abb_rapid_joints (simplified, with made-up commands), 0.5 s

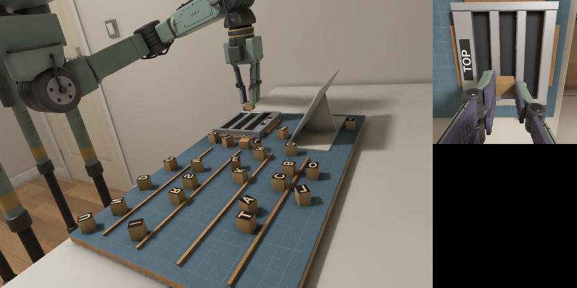R joints -78 100 78 101 -102 -100 76, 667 218 95, 0 0 -100, -98 19 0, 21. Torso joints 583. Base. Camera 893 -506 295, -40 83 -39, 92 36 -16
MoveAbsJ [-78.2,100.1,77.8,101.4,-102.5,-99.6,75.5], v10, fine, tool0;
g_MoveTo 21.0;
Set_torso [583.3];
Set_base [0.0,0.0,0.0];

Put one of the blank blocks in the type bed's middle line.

MoveAbsJ [-78.6,99.1,78.8,102.3,-101.4,-99.1,74.9], v20, fine, tool0;
g_MoveTo 11.3;
